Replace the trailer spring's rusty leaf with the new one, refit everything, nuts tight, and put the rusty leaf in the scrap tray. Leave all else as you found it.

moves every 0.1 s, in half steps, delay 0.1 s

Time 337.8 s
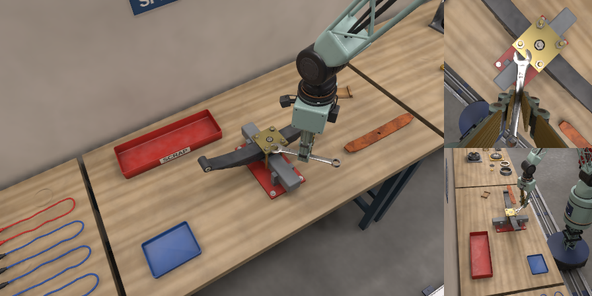C553 R544698391500600500542500591016e587518337

hold
hold
R496500497
R490500497500502500500
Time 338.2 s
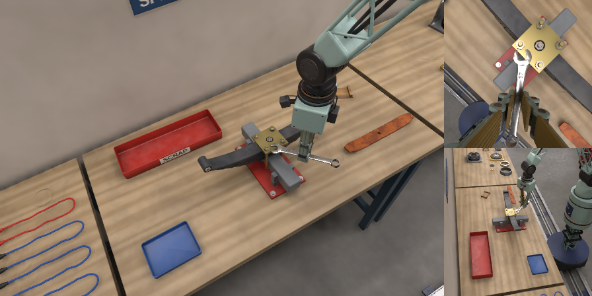C553 R544698391500600500542500591016e587518337

R490500501
R495498505
R499498508500496502500
R500500512500490502500
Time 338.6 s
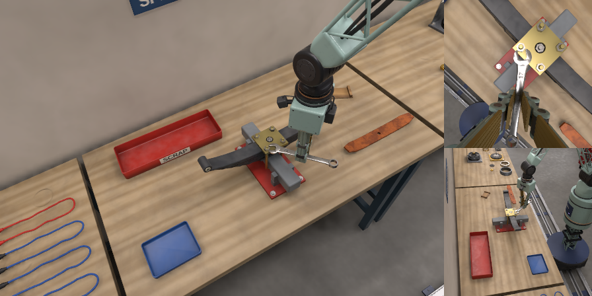C553 R543698391500600500541500591016e586519337

R502500514502486502500
R500500514502488500500
R498500512504490499500
R495500509504490499500
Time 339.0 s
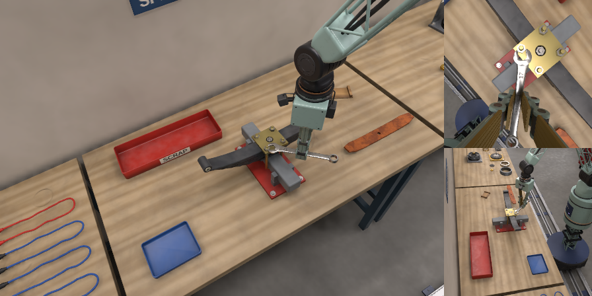C553 R543698394500600499532501595016e586519339

R495498505502494500500
R497498504
hold
hold
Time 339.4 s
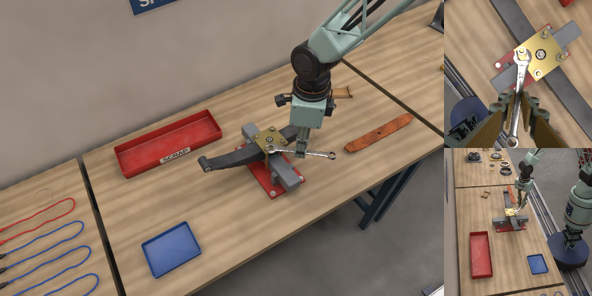C553 R542698395500600499527500596016e586520339

R500500500502500500500
R494498503502496500500
R487498504500494500500
R488500502
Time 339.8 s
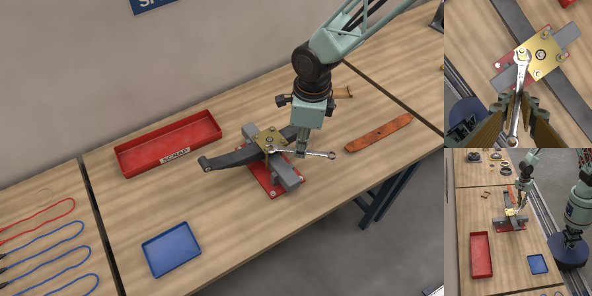C553 R541698395500600501525499597016e586520339

R492500499498502500500
R494500487500516502500
R491498475502532502500
R488498466500542500500
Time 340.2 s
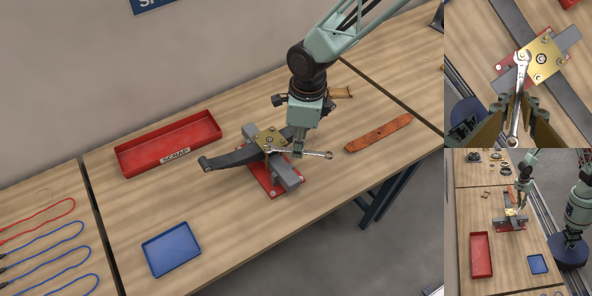C553 R539698394499600501532500595016e585519337

R485498466496546499500
R481500465496548499500
R477500465496550501500
R470500466496554501500
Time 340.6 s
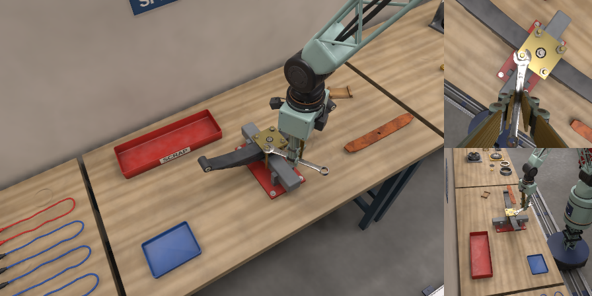C553 R535698386501600502564498577016e582518333

R466500469495556503500
R461500473495558503500
R459502474497558506500
R456500480497558506500
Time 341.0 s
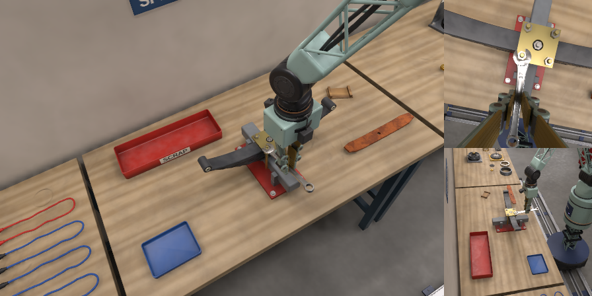C553 R528698380502600501590497544016e577519330

R454500484497558506500
R453500490499556506500
R454502494501554506500
R458500500499552508500
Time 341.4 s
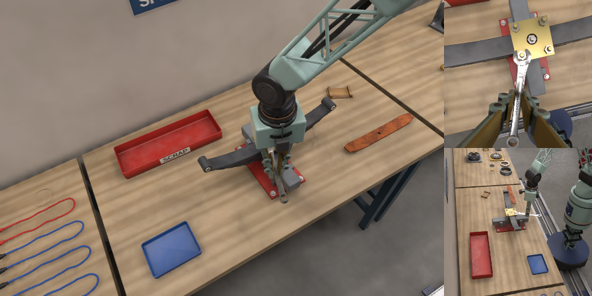C553 R518698377503600501600497503016e571521329

R459500503499550508500
R463500505499546506500
R467502508501540506500
R479502505501524506500
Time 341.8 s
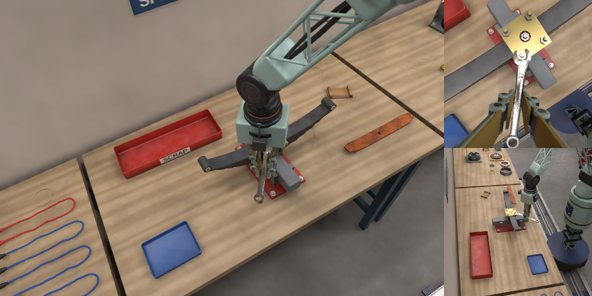C553 R510698378502600500595498468016e568524330

hold
hold
hold
R490500503500512500500
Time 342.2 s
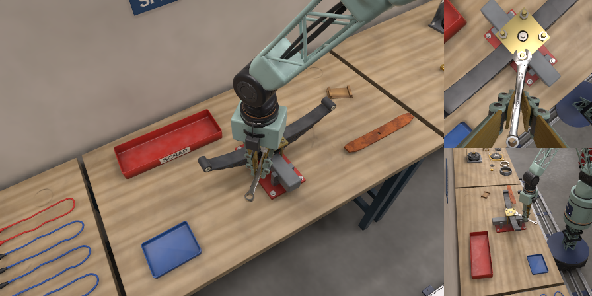C553 R509698378500600500593500462016e568524330

R483500506500522500500
R485500504500518502500
hold
R496500499
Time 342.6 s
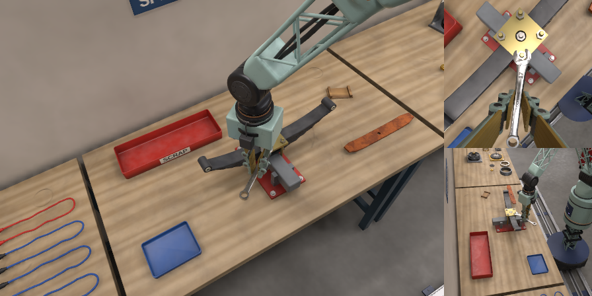C553 R507698379501600500589499454016e567525330

hold
R496502501502504500500
R489500505500512500500
R483500508500520502500
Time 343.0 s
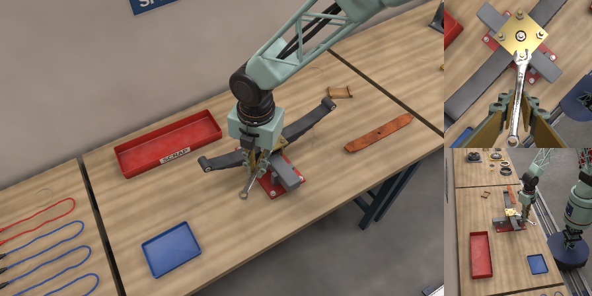C553 R506698379500600500588500452016e566525330

R485500506500516502500
hold
hold
R489500505502512502500
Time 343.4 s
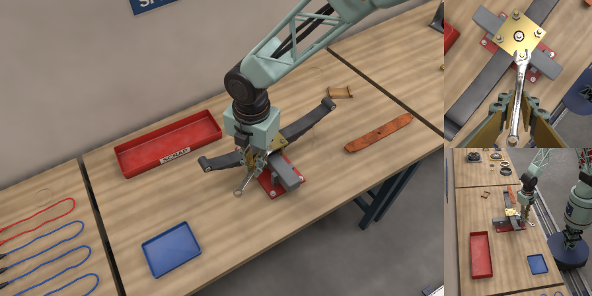C553 R505698380500600500584499445016e566525331

R485500510502522502500
R487500508502518502500
R494500503
hold
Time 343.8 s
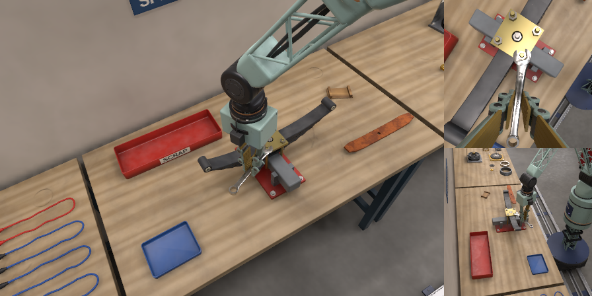C553 R503698381501600500578499438016e565526332

hold
R489500507500514500500
R484500512500522500500
R486500510500518500500
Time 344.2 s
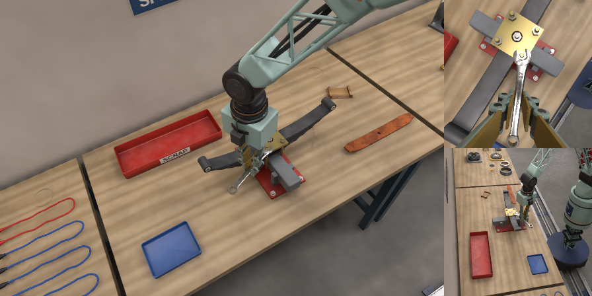C553 R502698382500600500575499434016e564527332

hold
hold
hold
R489500509502512502500
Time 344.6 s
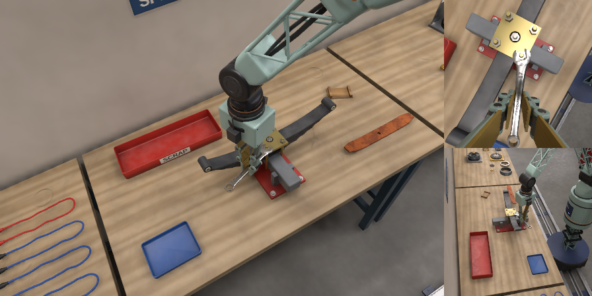C553 R502698383500600499573499431017e564527332

R486500510502518502500
R486502512
R486502510504510503500
hold
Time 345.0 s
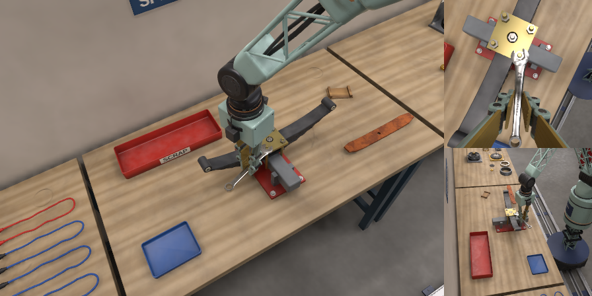C553 R502698383501600499569498428018e563528333

hold
R494500501503494505500
R501500494503482505500
R501500490502486502500
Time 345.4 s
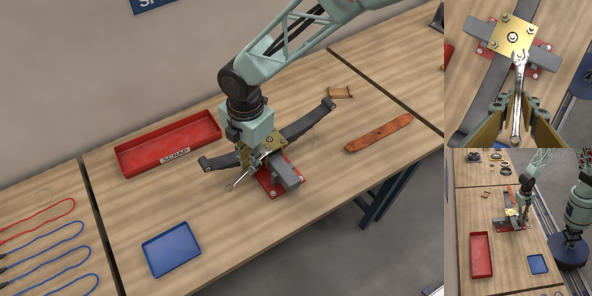C553 R502698382500600500573500432017e564527332

R497500490
R494500485
R491496481
R491484477
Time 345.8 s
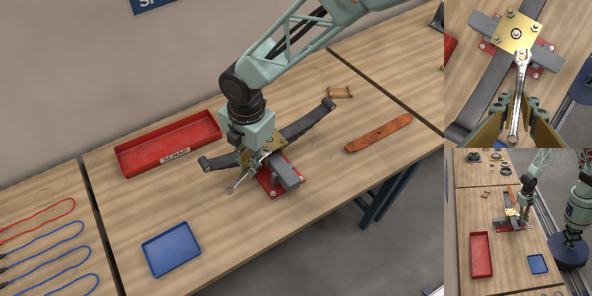C553 R501698380500600500575500434016e563526330

R494468483
R508460503500502502500
R525460528498506500500
R550468559498512500500
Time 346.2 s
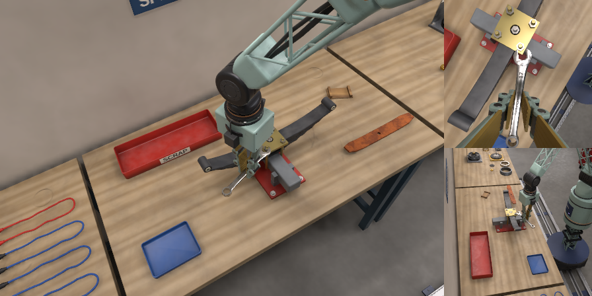C553 R501692378499600501575501433016e568522327

R570476582498518500500
R582484596500520500500
R585484598500520498500
R585482598503522496500
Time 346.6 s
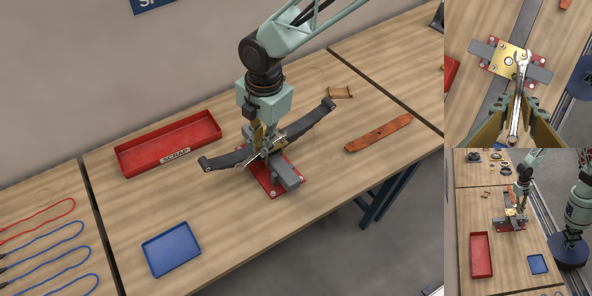C553 R516687396498600499565500424016e579521336

R585480600505522497500
R585482600505522497500
R585486600503522496500
R585490600503522496500
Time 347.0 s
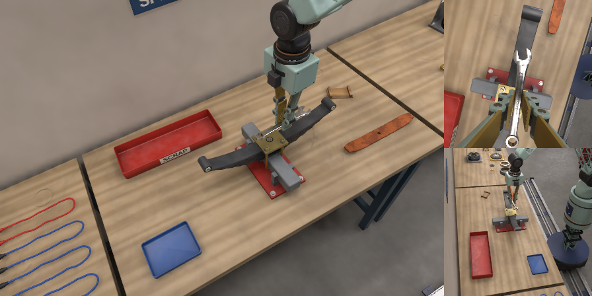C553 R535682417498600499552500415016e589522346

R585494600503522496500
R585494600505522497500
R585498600505522497500
R585506600505522497500
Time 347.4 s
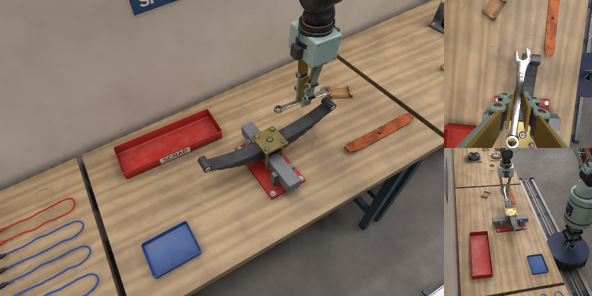C553 R553681439498600498537499407016e598526357

R584518598504520499500
R578540593504520499500
R573562589505518497500
R568578582505518497500
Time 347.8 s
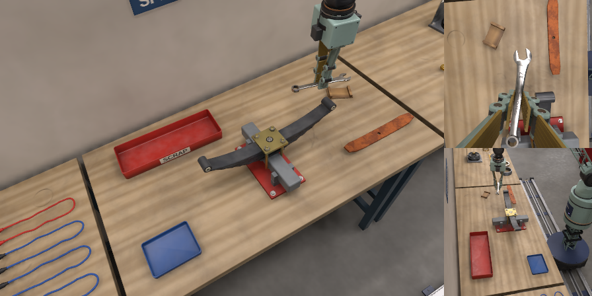C553 R571687459498600498523499403016e605535372

R566584580505518497500
R566584580504518499500
R566586580504516499500
R566584578506516499500
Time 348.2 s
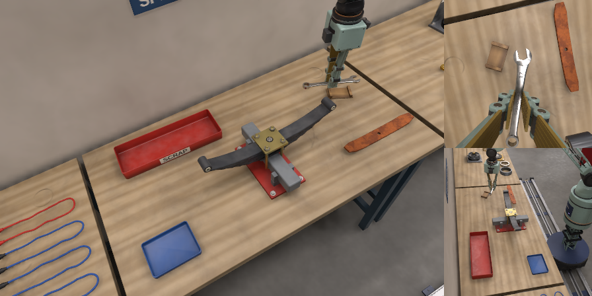C553 R585704476499600497510497400016e610550390

R564584575506516499500
R561580571506516499500
R552574564504514499500
R531560541
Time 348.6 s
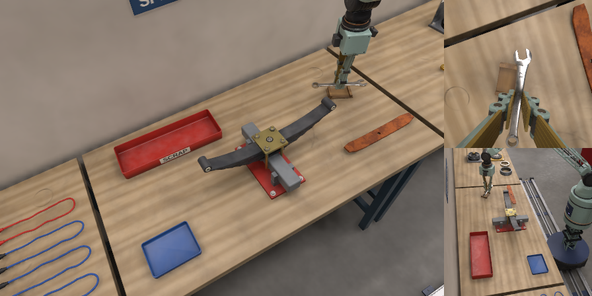C553 R599721492499600498498498400016e617566404

R512548518506502497500
R501534504
R498528500505500497519
hold
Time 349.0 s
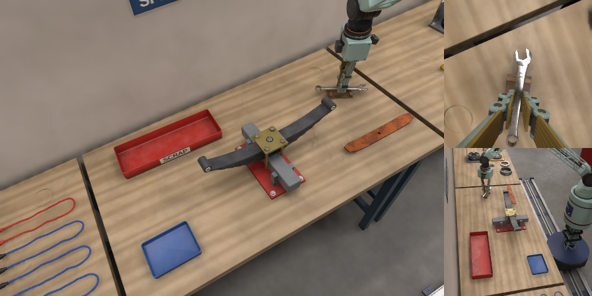C553 R602731496500600500495500400016e617571407

R498504500
hold
hold
hold
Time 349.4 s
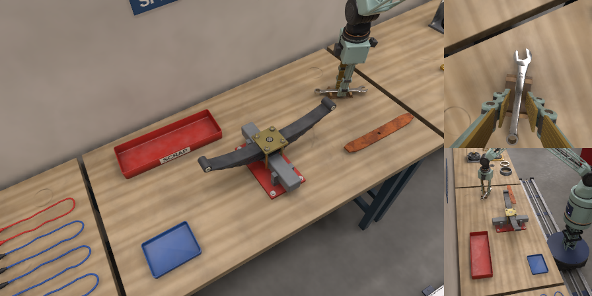C553 R602732495500600500495500400035e617571407

hold
hold
R500476500
R501454496500500500526
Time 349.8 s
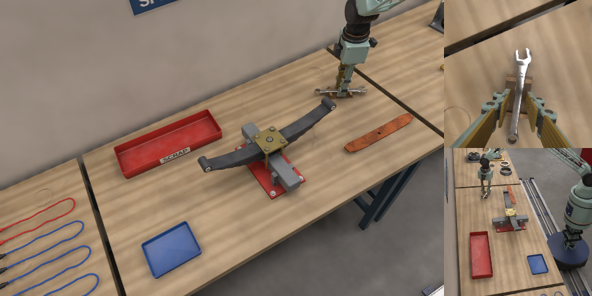C553 R602731496500600500495500400035e617570406

R507448479500496500500
R516466458498488500500
R530484427498480500500
R540496402498474500500
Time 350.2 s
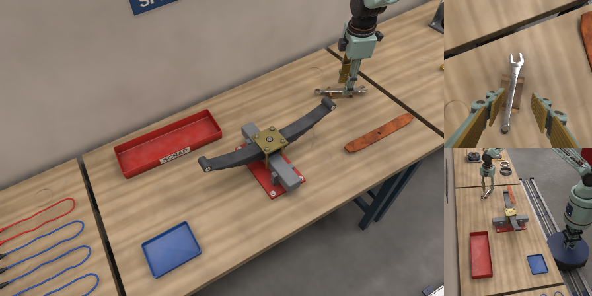C553 R605723487500600501504501400061e619559399

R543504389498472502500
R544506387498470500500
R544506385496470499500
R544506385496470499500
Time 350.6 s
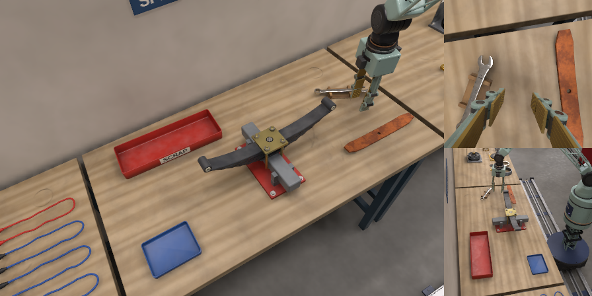C553 R614724463499600502526502403061e624546389

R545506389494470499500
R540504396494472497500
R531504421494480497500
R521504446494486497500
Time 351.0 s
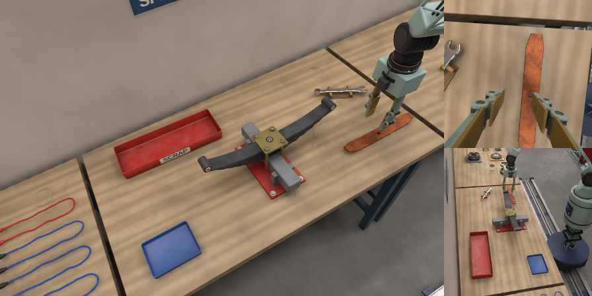C553 R623725441499600503544503410061e629538381

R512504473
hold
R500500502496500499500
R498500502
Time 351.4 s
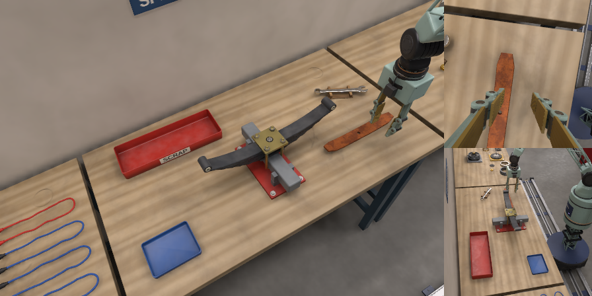C553 R624725438500600501547501412061e630537380

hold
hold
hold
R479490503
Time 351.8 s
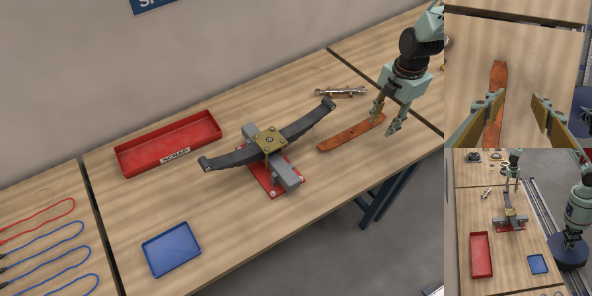C553 R624725438500600500547500412061e630537380

R453478506
R424462508
R410458510
R418468511
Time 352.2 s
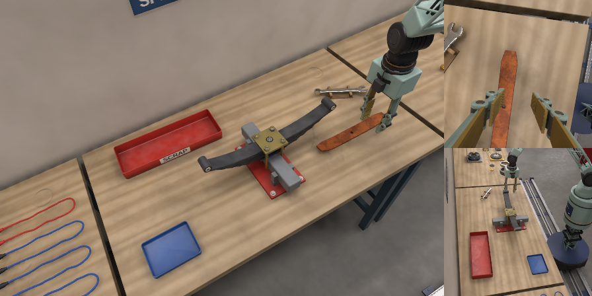C553 R610718440501600500547500412061e621535376

R436492507
R463530505
R484562502
R498574502
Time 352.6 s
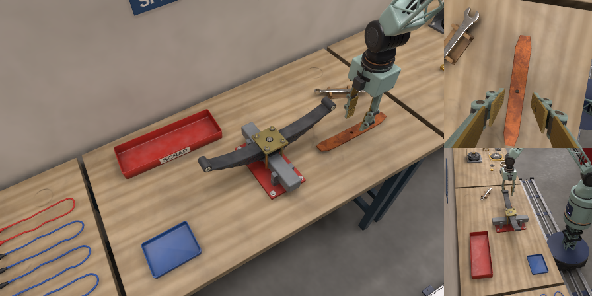C553 R600723441501600500547499412061e614539379

R500564500
R500546498
R502532498
R502520500
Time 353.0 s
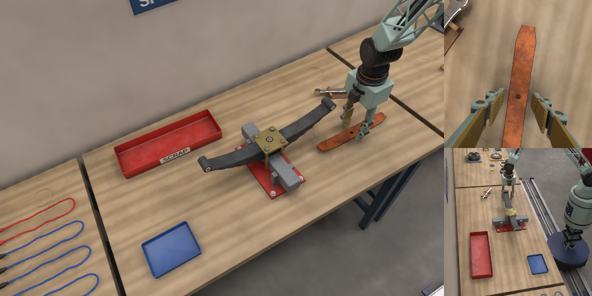C553 R601734441500600500547500412061e613546386

R500510500502500500460
R500502500500500500460
R500502500500500500460
R500502502500500500460
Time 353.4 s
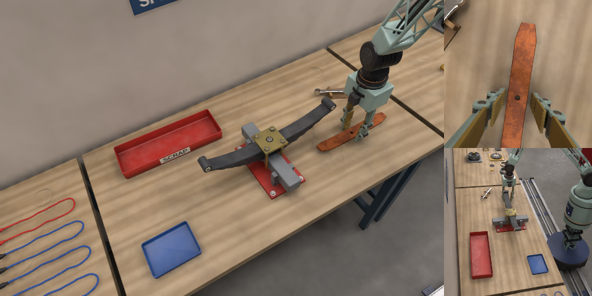C553 R601735441500600500547500412045e613546387

R500502500500500500460
R500502500500500500490
R500502500500500500490
R500502500500500500490
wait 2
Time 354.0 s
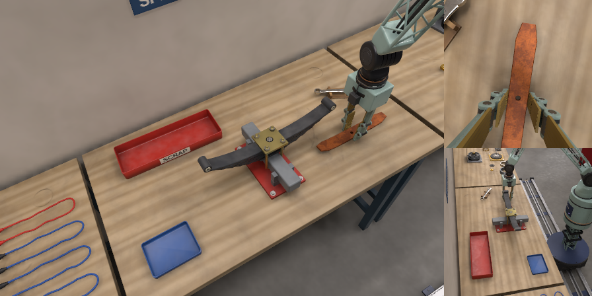C553 R601735441500600500547500412044e613546387

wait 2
R500492500
R500482500
R500460500
R500444500
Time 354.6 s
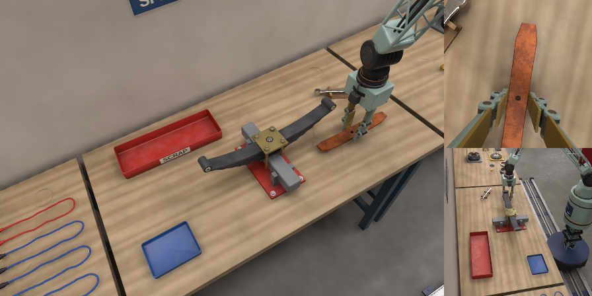C553 R601732441500600500547500412044e614544385

R500432500
R500432502
R500436500
R500438500
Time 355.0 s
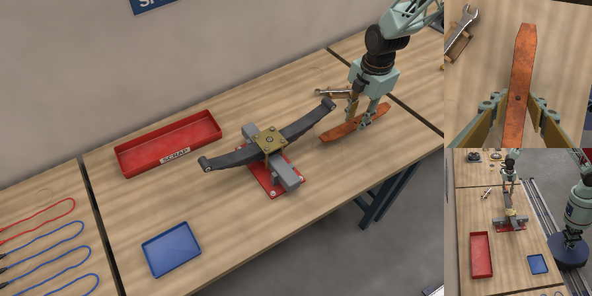C553 R601718441500600500547500412044e615536376

R500438500
R500438498
R500440500
R500438500
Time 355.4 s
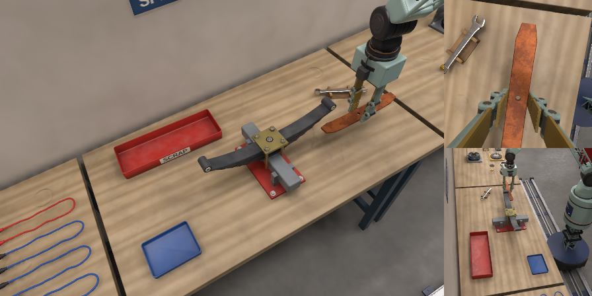C553 R601706441500600500547500412044e617529369

R500436502
R500438500
R500438500
R500438500
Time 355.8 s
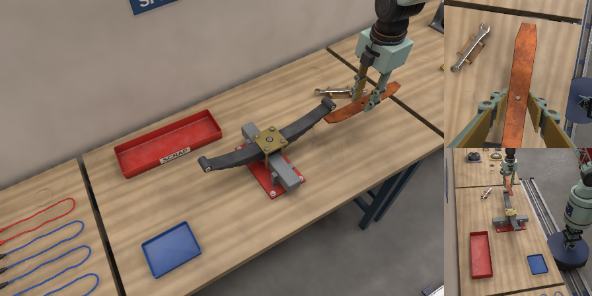C553 R601693441500600500547500412044e619523361

R498438500
R492442501
R468452500
R439464500
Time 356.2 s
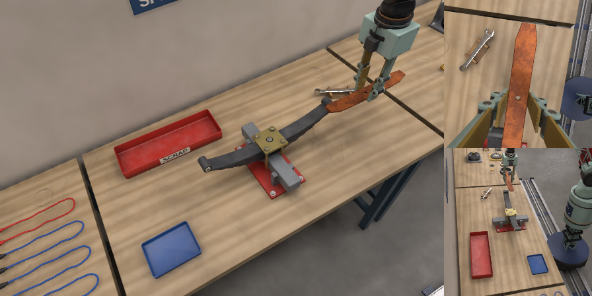C553 R598682441499600500547500412044e619519354

R407480499
R387492499500500500500
R379496498
R379496498
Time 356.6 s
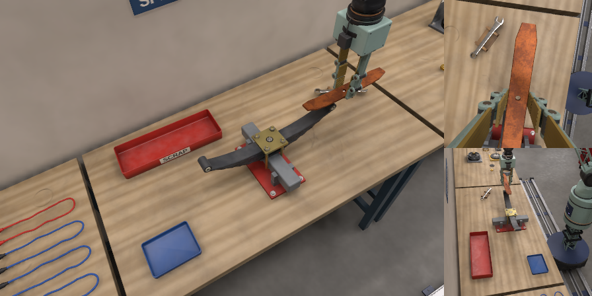C553 R575680440502600500546499411044e607521354

R379496498501500504500
R377496499
R379500498499500504500
R379508498499500504500
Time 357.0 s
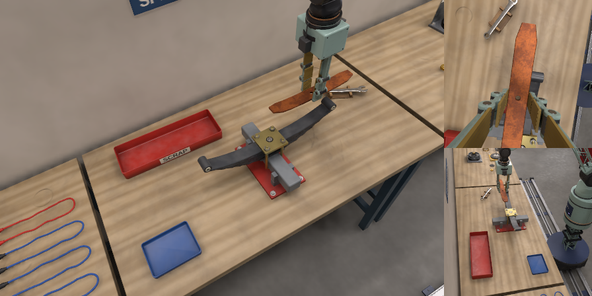C553 R549680440502600500546499411044e594527356

R381520500
R383526496501500504500
R385530498
R385532498501502504500
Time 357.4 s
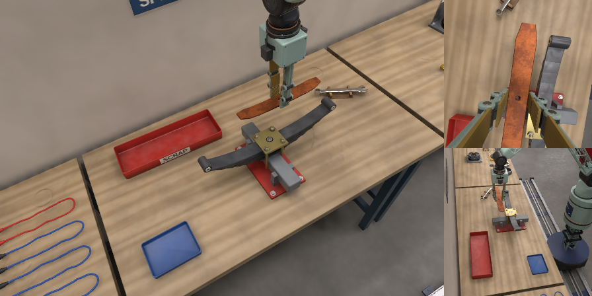C553 R524686440502600499546499411044e578535359

R385534498
R385534498
R385532498
R385532500
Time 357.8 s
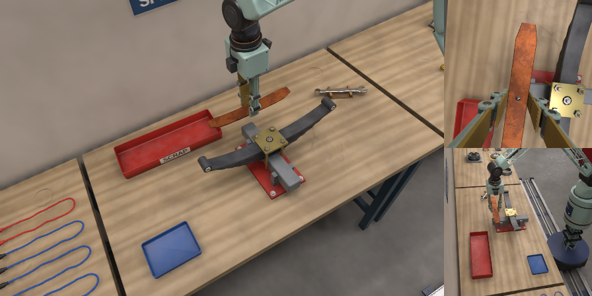C553 R499694439502600499545498411044e562548363

R385534500
R383534498
R385534498
R385534500
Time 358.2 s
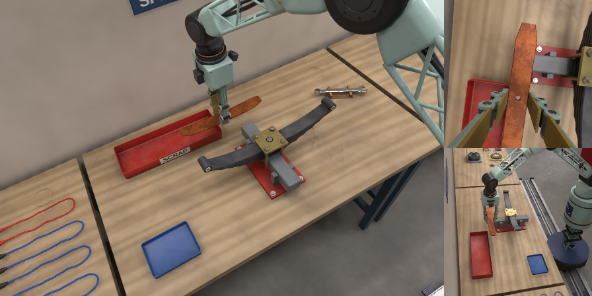C553 R474702439502600499545498410044e547563365

R385534500503502505500
R385534500
R383534500
R385534500
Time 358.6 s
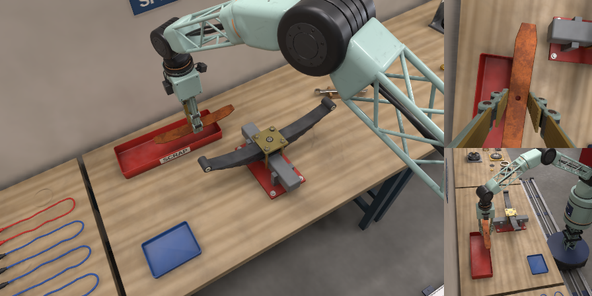C553 R449709439502600499544498410044e531584366

R391534499
R399530500
R427526502
R459520503
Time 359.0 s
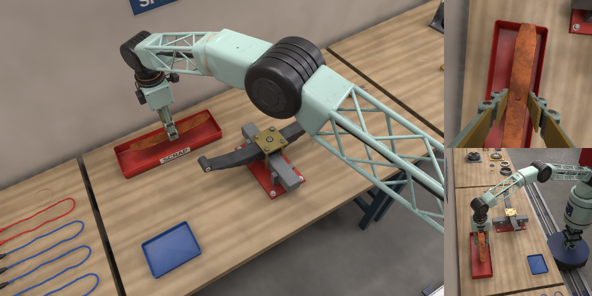C553 R429717438502600500544499410044e518608367

R483508504
hold
R502494502
hold
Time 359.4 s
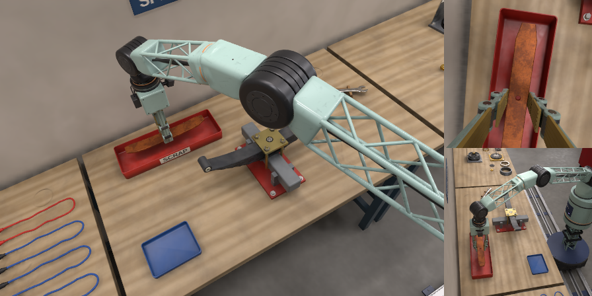C553 R427719439500600500544500410044e517610367

R502498500
R502516502
R501536504500502500500
R501550504
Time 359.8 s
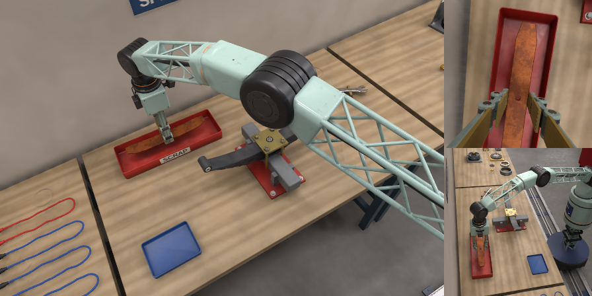C553 R427723439500600500543500410044e517612367

R502550502
R500536500
R500526500
R500510498
